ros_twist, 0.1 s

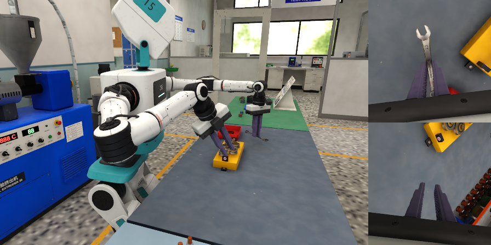R 440 -189 157, 42 34 -84, 69 48 54, 22. L 599 276 66, 0 0 -100, -82 -57 0, 12. Base. Camera 421 -1019 497, -16 95 -28, 99 17 0

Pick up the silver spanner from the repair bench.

right_twist: {linear: {x: 0.000, y: 0.000, z: 0.000}, angular: {x: 0.00, y: 0.00, z: 0.00}}
right_gripper: {position: 0.022}
left_twist: {linear: {x: -0.071, y: -0.041, z: 0.096}, angular: {x: 0.01, y: 0.01, z: 0.18}}
left_gripper: {position: 0.000}
cmd_vel: {linear: {x: 0.000, y: 0.000}, angular: {z: 0.00}}
